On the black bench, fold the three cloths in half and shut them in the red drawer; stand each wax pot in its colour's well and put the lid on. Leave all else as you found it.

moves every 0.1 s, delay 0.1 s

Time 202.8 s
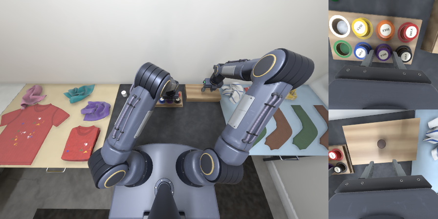C560 R579654384500598521600500499053e577546311 L511673376500598521600500499053e492559314 E500560

L496488500
L495487499
L494486500
L493488500
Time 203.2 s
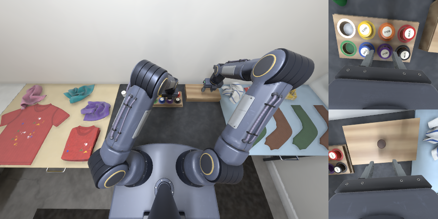C560 R579654384500598521600500499053e577546311 L509668376500598521600500499053e490556312 E500560

L486492502
L479495503
L473497504
L469498505
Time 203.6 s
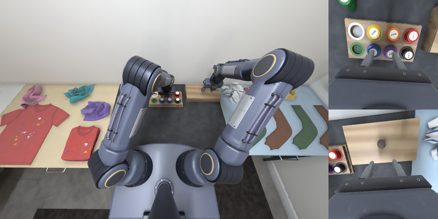C560 R579654384500598521600500499053e577546311 L503664377500598521600500499053e485553312 E500560

L467498506
L464498506
L463498506
L461499506
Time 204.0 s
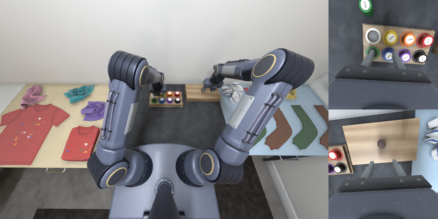C560 R579654384500598521600500499053e577546311 L486663381500598521600500499053e473550315 E500560

L460499507
L461499507
L461499507e479499504
L463499506
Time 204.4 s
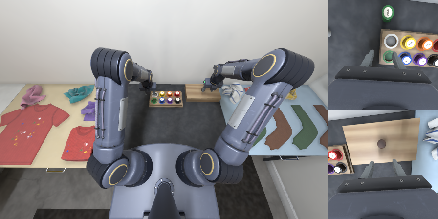C560 R579654384500598521600500499053e577546311 L469662384501598521600500499053e462549318 E500560

L464500506
L463502506
L463503506
L462503506
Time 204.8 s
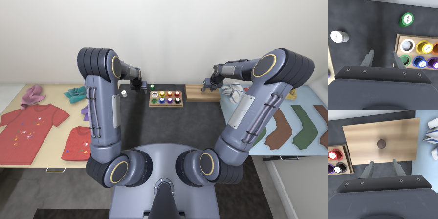C560 R579654384500598521600500499053e577546311 L455663387501598521600500499053e455549319 E500560

L461503506
L461503507
L463504506
L464504506
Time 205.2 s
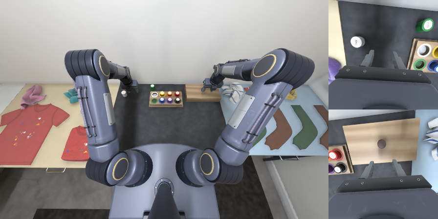C560 R579654384500598521600500499053e577546311 L438664390500598521600500499053e444552321 E500560

L467504506
L470504505500500500503
L473504505
L478505504
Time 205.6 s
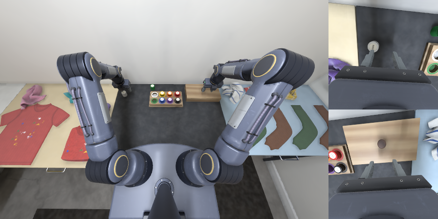C560 R579654384500598521600500499053e577546311 L423666393501598520600500499053e433556323 E500560

L486508503
L492510501
L496512501
L496513501
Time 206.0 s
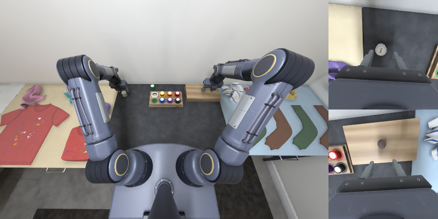C560 R579654384500598521600500499053e577546311 L419669394501598520600500499056e431559324 E500560

L497514501
L497514501
L498512501
L498509500
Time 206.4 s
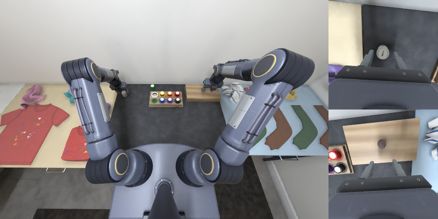C560 R579654384500598521600500499053e577546311 L417675395501598521600500499056e430563327 E500560

hold
L500501499
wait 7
L501501499500500500496
hold
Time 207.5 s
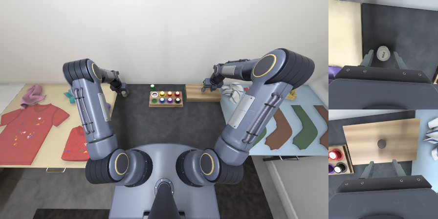C560 R579654384500598521600500499053e577546311 L417676395501598521600500499056e429565328 E500560

hold
hold
L500500499500500500496
hold
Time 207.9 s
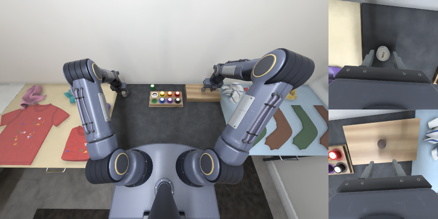C560 R579654384500598521600500499053e577546311 L417676395501598521600500499052e429565328 E500560

L500500500501500500496
hold
L500501499500500500496
hold
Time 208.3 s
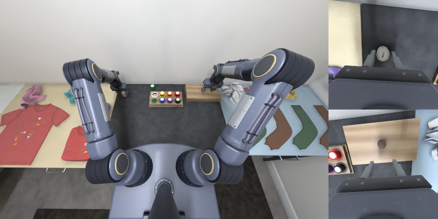C560 R579654384500598521600500499053e577546311 L417676395501598521600500499044e429565328 E500560

L500500499500500500496
hold
L500500499500500500496
hold
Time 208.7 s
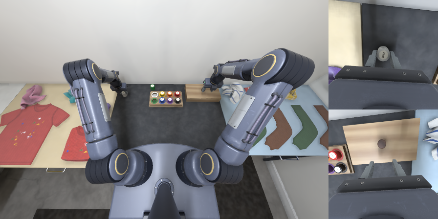C560 R579654384500598521600500499053e577546311 L417676395501598521600500499037e429565328 E500560

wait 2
L500496499
L501491499
L502487499
L502485499
L502484499
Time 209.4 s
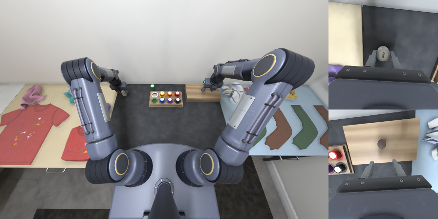C560 R579653384500598521600500499053e577546311 L418673395501598521600500499037e430562326 E500560

L502484499
L503486499
L505488499
L510491498
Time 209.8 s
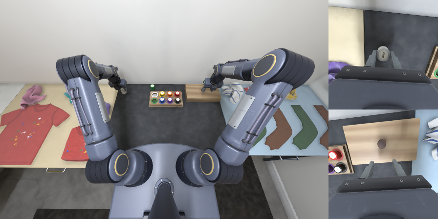C560 R579653384500598521600500499053e577546311 L419665395500598521600500499037e431557323 E500560

L515495498
L521497498
L525498497
L528497497
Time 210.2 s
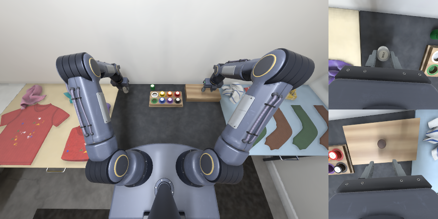C560 R579654384500598521600500499053e577546311 L426663395500598521600500499037e436555323 E500560

L530497497
L530498497
L532499497
L531499497
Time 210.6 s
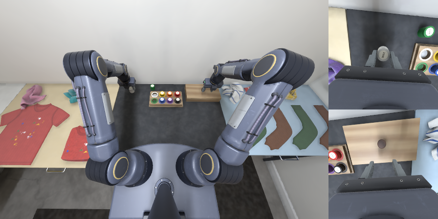C560 R579654384500598521600500499053e577546311 L438662394500598521600500499037e442553322 E500560

L529499497
L530500497
L531502497
L532502497
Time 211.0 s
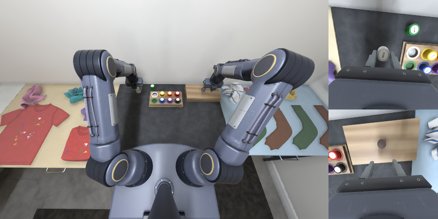C560 R579654384500598521600500499053e577546311 L453661393500598521600500499037e452552322 E500560

L532502497
L531502497
L531503497
L530503497
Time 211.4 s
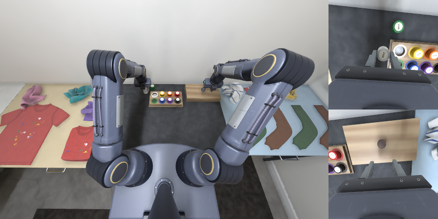C560 R579654384500598521600500499053e577546311 L465662392500598521600500499037e459552322 E500560

L527503498e521504499
L523503497
L518503498
L510504499
